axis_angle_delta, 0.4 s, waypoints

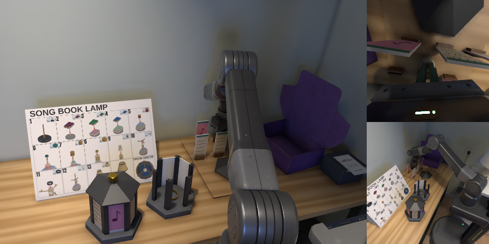R 706 -258 846, 0 0 -100, -24 97 0, 8. Base. Camera -328 352 1633, 79 -33 -52, -34 -94 8

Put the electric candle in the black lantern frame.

position: 0.1 0.1 2.2; rotation: -0.62 -0.79 0.07 0.1; gripper: 0.7
base: 0.0 0.0 0.0
